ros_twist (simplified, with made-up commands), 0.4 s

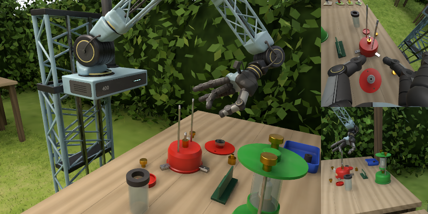R 614 69 175, -42 -67 -61, -88 46 11, 47, tips 0 -36 176, 30 125 157, 0 34 178, -30 124 157. Camera 876 -686 426, -53 79 -31, 83 56 0

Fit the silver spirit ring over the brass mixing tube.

twist: {linear: {x: 0.028, y: 0.086, z: -0.199}, angular: {x: -0.03, y: -0.03, z: -0.01}}
gripper: {position: 0.047}
thumb: {thumb_x: 0.000, thumb_y: 0.000, thumb_z: 0.000}
index: {index_x: 0.000, index_y: 0.000, index_z: 0.000}
middle: {middle_x: 0.000, middle_y: 0.000, middle_z: 0.000}
ring: {ring_x: 0.000, ring_y: 0.000, ring_z: 0.000}
